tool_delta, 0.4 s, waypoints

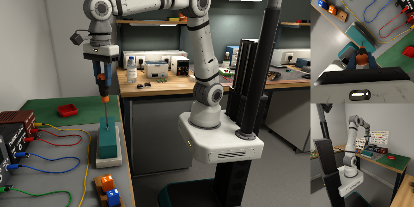R -170 212 676, 0 100 0, -88 0 48, 31. Base. Camera 481, 1 39 92, 100 -2 0

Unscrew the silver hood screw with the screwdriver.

R499500508500500490490
